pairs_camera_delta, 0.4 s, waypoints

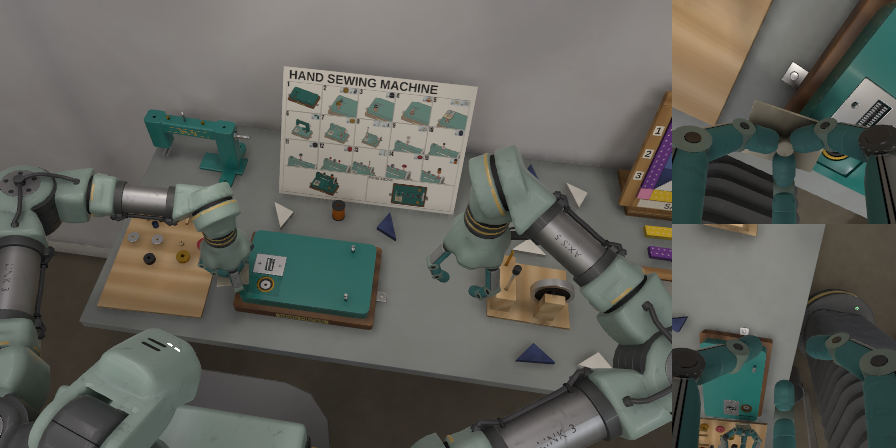R 203 81 863, -1 56 83, -48 72 -49, 41, tips 0 -29 147, 25 15 146, -25 15 146. L -210 105 1101, -2 56 83, 59 -66 46, 9, tips 0 14 133, 11 -7 133, -9 -5 132. Base. Camera 1047, 1 -56 -83

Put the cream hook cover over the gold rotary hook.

R: position x=+0 y=+0 z=+0 rotation rx=+0.0 ry=+0.2 rz=+0.3 grip=+1 thumb thumb_x=+0 thumb_y=+1 thumb_z=-1 index index_x=+0 index_y=+0 index_z=+0 middle middle_x=+0 middle_y=+0 middle_z=+0 | L: position x=+63 y=+9 z=+2 rotation rx=-0.2 ry=+8.1 rz=+10.9 grip=-9 thumb thumb_x=+0 thumb_y=-5 thumb_z=-3 index index_x=-5 index_y=+5 index_z=-4 middle middle_x=+3 middle_y=+2 middle_z=-2 | base forward=+0 left=-1 turn_left=+0.0
